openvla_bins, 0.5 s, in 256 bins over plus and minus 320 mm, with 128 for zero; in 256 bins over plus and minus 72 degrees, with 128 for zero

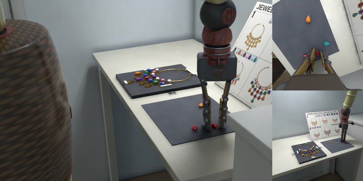R 206 76 908, 6 92 39, 99 -2 -12, 21. Camera 1246, -6 -92 -39

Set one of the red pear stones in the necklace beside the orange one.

128 128 128 128 128 128 0
